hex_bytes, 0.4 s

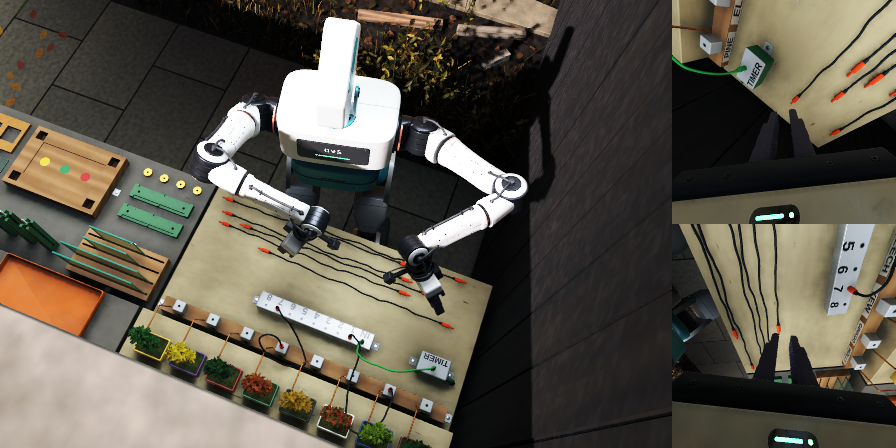R -121 1634 631, -35 93 10, -53 -11 -84, 19. L 305 1638 454, 36 88 -31, -33 43 84, 19. Base. Camera 1793, 1 92 39, 100 -2 0

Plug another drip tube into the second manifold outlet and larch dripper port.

7B47CD9A87FE651743DAA80188A97C7F26A3B6FD97800800800
